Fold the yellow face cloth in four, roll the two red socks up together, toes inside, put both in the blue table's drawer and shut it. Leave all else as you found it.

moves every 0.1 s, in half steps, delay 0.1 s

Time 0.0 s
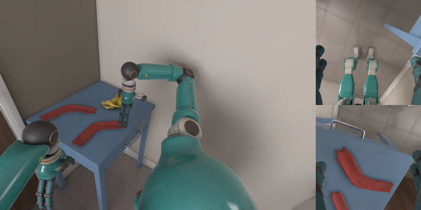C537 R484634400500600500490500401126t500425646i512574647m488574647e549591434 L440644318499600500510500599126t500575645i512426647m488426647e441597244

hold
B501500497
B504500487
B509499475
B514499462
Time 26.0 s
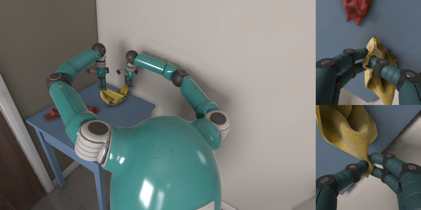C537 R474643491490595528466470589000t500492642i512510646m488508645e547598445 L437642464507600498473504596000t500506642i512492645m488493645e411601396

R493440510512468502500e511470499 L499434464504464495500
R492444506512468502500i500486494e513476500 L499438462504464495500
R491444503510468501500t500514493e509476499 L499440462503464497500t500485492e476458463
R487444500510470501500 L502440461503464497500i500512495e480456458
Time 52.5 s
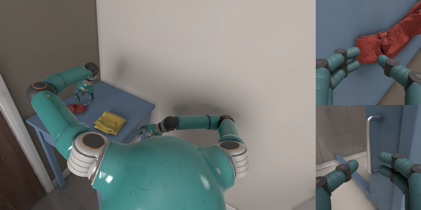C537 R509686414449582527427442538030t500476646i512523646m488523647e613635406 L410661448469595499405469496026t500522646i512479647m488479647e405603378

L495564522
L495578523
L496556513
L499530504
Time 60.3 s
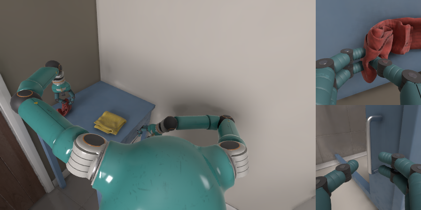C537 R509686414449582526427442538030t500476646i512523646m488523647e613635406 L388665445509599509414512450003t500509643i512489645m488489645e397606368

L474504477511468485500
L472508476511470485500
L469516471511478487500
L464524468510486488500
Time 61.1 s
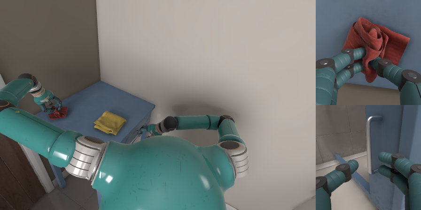C537 R509686414449582526427442538030t500476646i512523646m488523647e613635406 L375672434523593529438537431002t500509643i512489645m488489645e388606349

Lt500510502i500493501m500493501
L498494499497500501500m500493501
L500476500486500510500t500510502i500491501m500492501
L503458503474500521500t500506501i500494501
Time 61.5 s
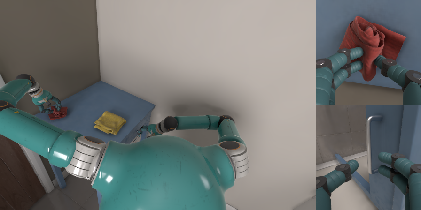C537 R509686414449582527427443538030t500476646i512523646m488523647e613635406 L374670434520595525437532429020t500519645i512482646m488482646e389605350

L512460514466500527500t500505500i500494500m500495500
L520472523463500532500t500503500i500497500
L530482537460500533500
L538486546460500533500
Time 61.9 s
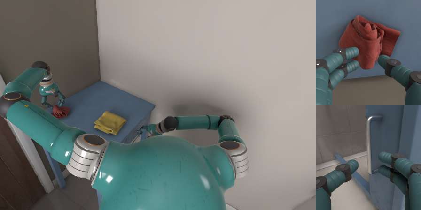C537 R509686414449582527427443538030t500476646i512523646m488523647e613635406 L377663436501600503434503425029t500523645i512477647m488478646e393604360

L541490544460500533500
L533494536464500533500
L519496521479500521500
L506498506491500508500
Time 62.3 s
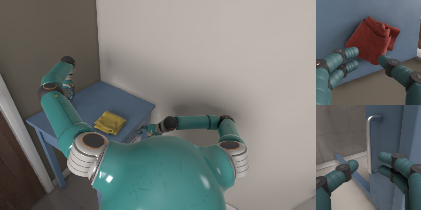C537 R509686415449582527427443538030t500476646i512523646m488523647e613635406 L384661444479595476438468429030t500524646i512477647m488477646e410606384

hold
hold
hold
hold
L504508495500516500500
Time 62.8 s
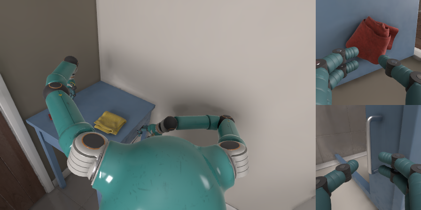C537 R509686414449582526427442538030t500476646i512523646m488523647e613635406 L384661445478594474438466429030t500524646i512477647m488477646e414607387

L506516489500532500500
L508520488500538500500
L511520487501536498500
L511522485501536498500
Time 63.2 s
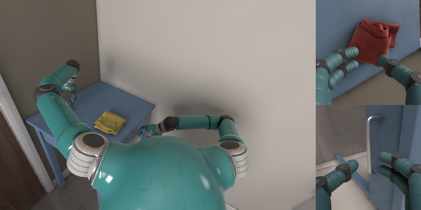C537 R509686414449582526427442538030t500476646i512523646m488523647e613635406 L385664443472594480424465445030t500524646i512477647m488477646e408607381

L509524484500536500500
L509524486500536500500
L508524488501536498500e479490472
L506522494501534498500e483492474
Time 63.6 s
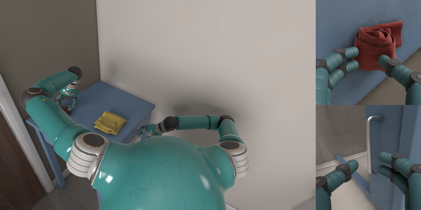C537 R509686414449582526427442538030t500476646i512523646m488523647e613635406 L387670440468594488412466467030t500524646i512477647m488477646e401607374

L504520495500528500500
L501522498500516500500
L500520500
L500518500
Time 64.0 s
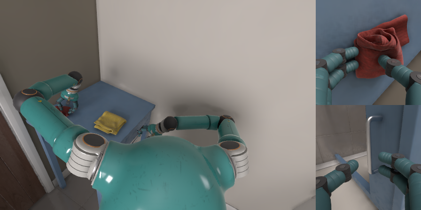C537 R509686414449582526427442538030t500476646i512523646m488523647e613635406 L388675439466594494408466483030t500524646i512477647m488477646e398606370

L500516500t500497500i500503500m500503500
L496510499499500496500t500494498i500504499m500503499
L492510498500500494500t500488496i500508498m500507498
L490508497500498494500t500484494i500511497m500510497
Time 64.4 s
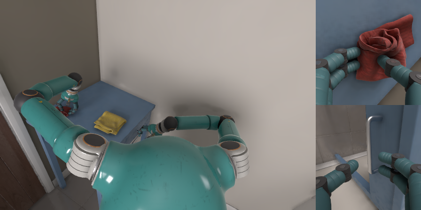C537 R509686414449582527427442538030t500476646i512523646m488523647e613635406 L387676439469595494407468483022t500520644i512482646m488481645e398607370

L494506498502498492500
L494508498502500492500t500490497i500507498m500507498
L492508498501500492500t500493498i500506498m500505499
L492506498501500492500t500494499m500505499
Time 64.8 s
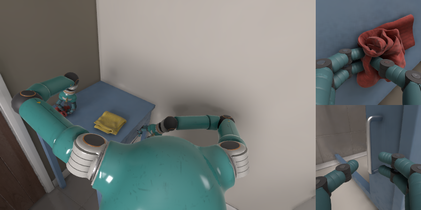C537 R509686414449582527427442538030t500476646i512523646m488523647e613635406 L386676439473596495405473482005t500510641i512487644m488488644e397607369

L492508498501500492500t500494499i500506498
L492510498501500492500m500505499
L492512498501500492500t500494498i500507498
L492512498m500506498
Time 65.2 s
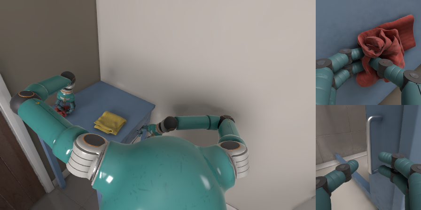C537 R509686414449582527427442538030t500476646i512523646m488523647e613635406 L386676439478598496404478482004t500509641i512487644m488488644e397607368

L494510498499498496500i500508498
L493502496503492490500
L491490495505484483500
L488476492507480479500t500494499m500507498
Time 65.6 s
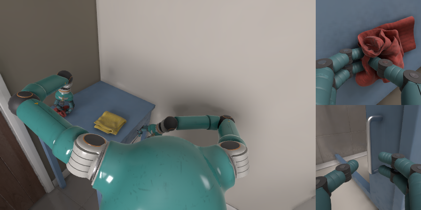C537 R509686414449582526427442538030t500476646i512523646m488523647e613635406 L385676438484599498404484478003t500508641i512488645m488488644e396607367

L487464489507480477500
L485462489509480478500t500493498i500508498
L483472486509480478500i500508497m500507498
L479484481513478479500t500492497i500509497m500508498
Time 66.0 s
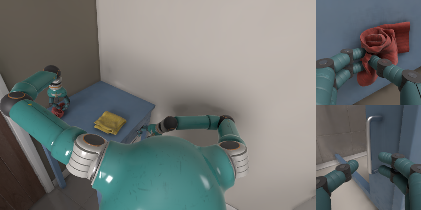C537 R509686414449582527427442538030t500476646i512523646m488523647e613635406 L382668436502600503408503461002t500508642i512489645m488489645e393604361

L472494476516474482500
L467498471516472482500m500508497
L466502468516472482500t500491496i500510496m500509496
L464508468516480484500
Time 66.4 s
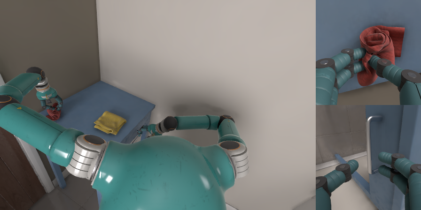C537 R509686414449582526427442538030t500476646i512523646m488523647e613635406 L376667430514598517419521445001t500508643i512490645m488489645e389602349

L465516466512490487500
L467520471511494491500
L474520477511496493500
L484512484506498494500t500496498i500505498m500505498
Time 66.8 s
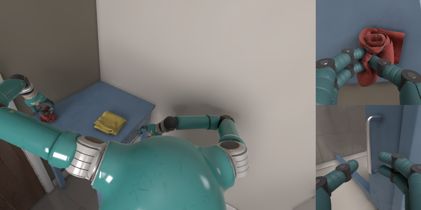C537 R509686414449582526427442538030t500476646i512523646m488523647e613635406 L369671424520594527424532443001t500508643i512490646m488489645e387600342

L492504491t500505501i500498500m500498500
L497500497t500511503i500493501m500493501
L498494499497500501500t500510503
L500476500486500510500t500513502i500491501m500491501
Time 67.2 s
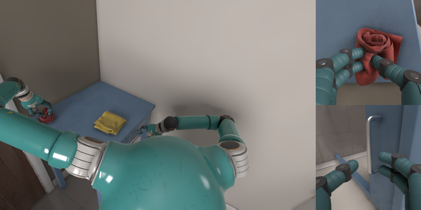C537 R509686414449582527427442538030t500476646i512523646m488523647e613635406 L368671423521594528425534443011t500514644i512486646m488486646e387600341

L501460503478498516500t500511501i500495500m500495500
L501468503483498514500t500507500m500497500
Lt500500501
L500500500t500497500
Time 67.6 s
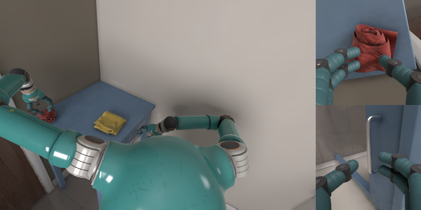C537 R509686415449582526427442538030t500476646i512523646m488523647e613635406 L368665423512598517423520439028t500525646i512480646m488480646e388599344

L500500500
hold
hold
L528462526484500512500t500507500i500492500m500492500
L554430547470502522500t500504500i500496500m500495500
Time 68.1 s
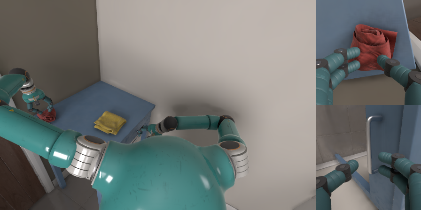C537 R509686414449582527427442538030t500476646i512523646m488523647e613635406 L368664423512598515423518439026t500522646i512479646m488480646e388599344

L567442546475520519500t500511500i500489500m500489500
L566478531485540508500m500492500
L567496521492554499500
L570500518495558496500e511498525
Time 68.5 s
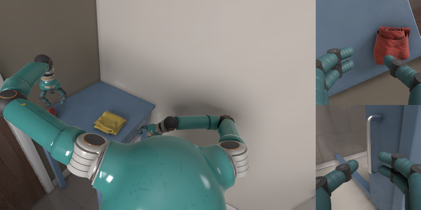C537 R509686415449582526427442538030t500476646i512523646m488523647e613635406 L382655431502600498411501454047t500533646i512469647m488469647e392601358

L575502515497560495500
L577502514495560494500
L578504512495560494500
L578502512495558494500
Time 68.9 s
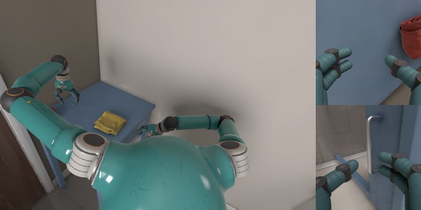C537 R509686415449582527427443538030t500476646i512523646m488523647e613635406 L400655435504600493400504504050t500534646i512467647m488467647e396601365

L580502511495558494500
L581502509497558495500
L580504506495560494500
L580504506495560494500
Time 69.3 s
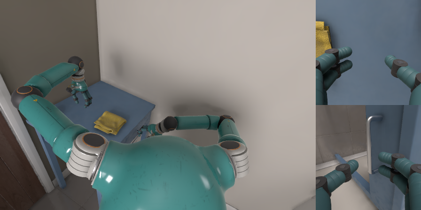C537 R509686414449582526427442538030t500476646i512523646m488523647e613635406 L416656437503599489409508541050t500534646i512467647m488467647e398603369

L578502506495558494500
L576502505495558494500
L574504505496558492500
L572504504498558493500
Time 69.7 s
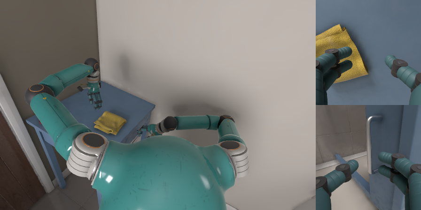C537 R509686414449582527427442538030t500476646i512523646m488523647e613635406 L433656438502599484437513576050t500534646i512467647m488467647e404605377

L570502503497560495500
L566502502495560494500e532500531
L560502502495558494500
L556502503497558495500
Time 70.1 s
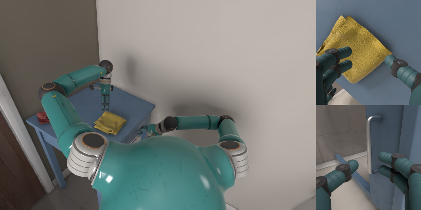C537 R509686414449582526427443538030t500476646i512523646m488523647e613635406 L447657439498598482477517596050t500534646i512467647m488467647e411606384

L549502503497560495500
L546502502495560494500e531486522
L539502502495558494500e527482519
L531500501497554495500
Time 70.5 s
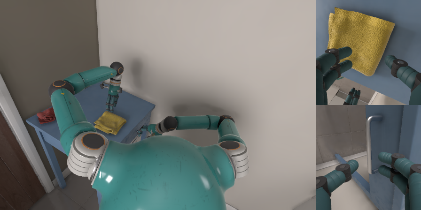C537 R509686415449582527427442538030t500476646i512523646m488523647e613635406 L459657440493598481527520594050t500534646i512467647m488467647e419604391

L516502501499534497500
hold
hold
L500502500500500500500
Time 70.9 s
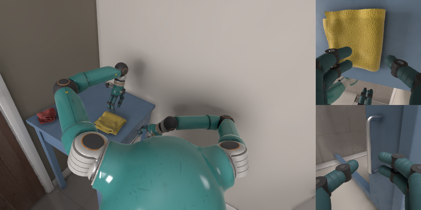C537 R509686414449582527427442538030t500476646i512523646m488523647e613635406 L461657440491598481541521589050t500534646i512467647m488467647e421604392

hold
R497504501 L501504498
R485526508 L501522496500498500500
R468550515 L501544496
R459564518 L503560497498498499500
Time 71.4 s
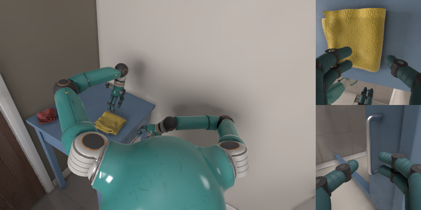C537 R507690416449582527427443538030t500476646i512523646m488523647e609639406 L461661439491598481541521589050t500534646i512467647m488467646e420607392

R460564521 L503560497
R470552516 L501548496500498500500
R481534509 L501534498
R486522506 L501524498
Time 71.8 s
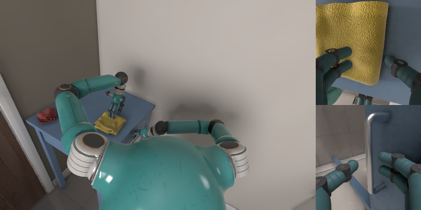C537 R500701419449582526427443538030t500476646i512523646m488523647e603645406 L462671439491598480540521589050t500534646i512467647m488467647e420611392

R490516505 L500520500
R492510504 L500514500
R495506503t500501500m500499500 L500510500t500499500
R498504499t500504499i500497499m500497499 L499508497497500501500t500495499i500504500m500504500
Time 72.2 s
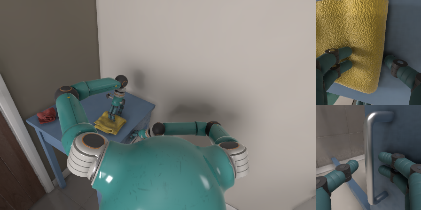C537 R497705421449582527427442538030t500476646i512523646m488523647e601647405 L462675439491598481540521589050t500534646i512467646m488467646e420613392

Rt500509497i500494498m500493498 L499508496495500503500t500490498i500508499m500508499
Rt500515495i500489497m500489497 L497508495492500504500t500484496i500513497m500513497
Rt500514495i500489497m500489497 L497506495491500503500t500479494i500518496m500518496
Rt500498503i500499502m500500502 L499504496493500502500t500483494i500516496m500516496
